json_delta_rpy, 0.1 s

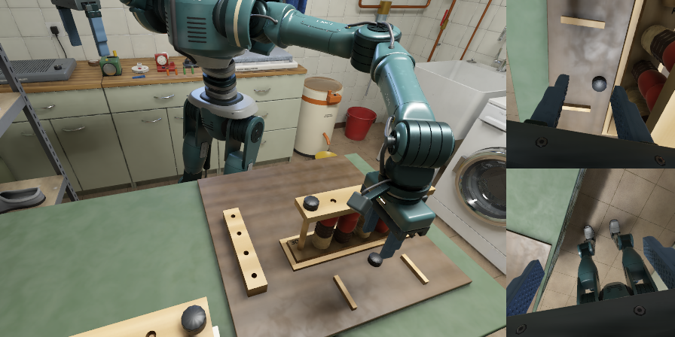R 416 21 383, 0 0 -100, 0 -100 0, 110. L 313 702 152, -5 4 -100, -65 -76 0, 47. Base. Camera 706 691 544, -65 -46 -61, -60 80 4

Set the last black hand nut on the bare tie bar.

{"left": {"position": {"x": -5.9, "y": 1.8, "z": -5.4}, "rotation": {"roll": 0.1, "pitch": 0.3, "yaw": 7.4}}}
